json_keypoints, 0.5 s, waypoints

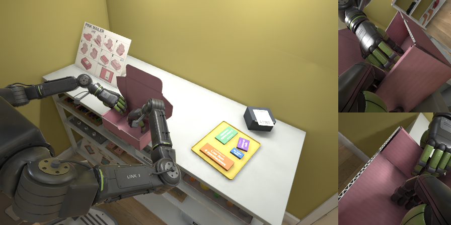R 498 -24 838, 9 1 -100, -1 100 1, 51, tips 15 14 125, 21 80 126, 4 81 125, -13 80 121, -27 83 110. L 514 115 850, 34 -27 -90, -2 95 -30, 18, tips 14 -33 122, 21 -67 125, 4 -67 125, -13 -67 122, -27 -67 109. Base. Camera 6 -512 1565, 63 40 -67, 58 -81 7
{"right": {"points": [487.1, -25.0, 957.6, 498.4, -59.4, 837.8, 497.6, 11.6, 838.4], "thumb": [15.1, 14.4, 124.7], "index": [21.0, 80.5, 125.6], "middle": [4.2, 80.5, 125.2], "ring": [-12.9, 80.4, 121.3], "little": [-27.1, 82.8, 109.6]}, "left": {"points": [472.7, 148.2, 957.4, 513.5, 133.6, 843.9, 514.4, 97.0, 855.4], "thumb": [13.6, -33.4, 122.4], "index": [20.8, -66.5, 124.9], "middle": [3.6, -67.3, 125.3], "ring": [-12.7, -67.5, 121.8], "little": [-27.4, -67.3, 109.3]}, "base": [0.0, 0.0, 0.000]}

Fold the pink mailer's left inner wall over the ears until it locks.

{"right": {"points": [487.1, -28.0, 944.7, 497.7, -68.0, 824.9, 496.7, 13.6, 825.4], "thumb": [15.0, 6.4, 124.7], "index": [21.1, 85.9, 125.8], "middle": [4.3, 80.9, 125.2], "ring": [-12.8, 80.6, 121.3], "little": [-27.2, 82.9, 109.6]}, "left": {"points": [473.9, 160.0, 955.4, 515.4, 126.7, 847.4, 516.1, 107.8, 855.5], "thumb": [19.6, -57.4, 113.4], "index": [20.4, -53.3, 121.0], "middle": [3.9, -57.2, 121.5], "ring": [-12.3, -61.9, 120.1], "little": [-27.3, -64.0, 108.9]}}
